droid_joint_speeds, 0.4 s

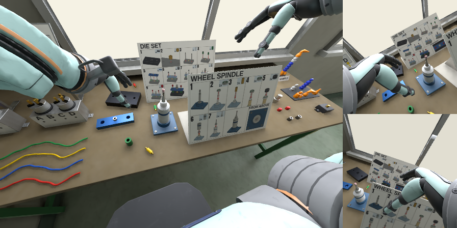R joints 127 119 -77 125 -95 88 -143, 378 -313 386, 12 46 -88, 97 -26 0, 81, tips 13 -10 103, 18 89 104, 3 90 105. L joints 129 62 -90 131 95 -67 129, 410 2 272, 0 -39 -92, -100 9 -4, 70, tips 13 2 104, 20 -80 105, 5 -80 105. Torso joints 225. Base. Head -19 44. Camera 146 -28 492, 57 -23 -79, -32 -95 5

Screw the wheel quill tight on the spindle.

[0.00, 0.00, 0.00, 0.00, 0.00, 0.00, 0.00, 0.00, 0.000, 0.000, 0.000, 0.000, 0.000, 0.000, 0.000, 0.000, 0.000, 0.02, 0.05, -0.02, 0.05, 0.04, -0.03, 0.22, 0.14, 0.000, 0.000, 0.000, 0.000, 0.000, 0.000, 0.000, 0.000, 0.000, 0.000, 0.000, 0.000, 0.000, 0.00, 0.00]
